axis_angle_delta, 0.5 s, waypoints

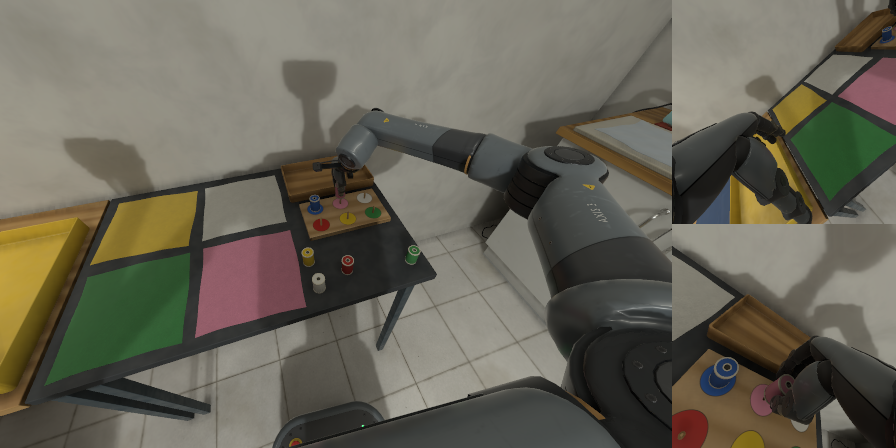R 698 -149 68, 0 -1 -100, 100 -6 0, 23, tips 17 26 123, 25 65 125, 6 65 125, -14 42 56. L 342 501 231, 0 0 -100, -100 0 0, 96, tips 17 13 122, 29 -106 123, 6 -107 125, -18 -107 121. Base. Head -12 48. Camera 127 -16 553, 65 -14 -74, -21 -98 0

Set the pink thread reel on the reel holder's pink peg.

right position: 0.0 0.0 -1.1; rotation: 0.92 -0.26 -0.28 0.2; gripper: 0.8; thumb: 0.1 1.6 -0.4; index: 0.0 -0.7 -0.2; middle: 0.0 -0.8 -0.3; ring: 0.0 0.0 0.0
left position: 0.0 0.0 0.0
base: 0.0 0.0 0.0
head: 0.1 0.0
